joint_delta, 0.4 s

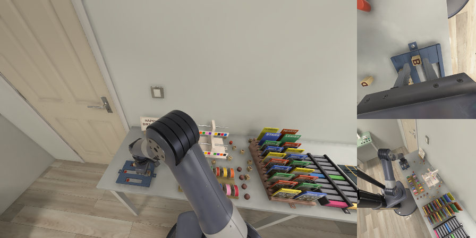R joints -54 45 87 -1 47 145, 335 376 53, 0 -1 -100, -100 1 -1, 35. Torso joints 495. Base. Camera 25 164 729, 76 7 -65, 10 -100 0

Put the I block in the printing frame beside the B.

R571505420501575428500 B500500500
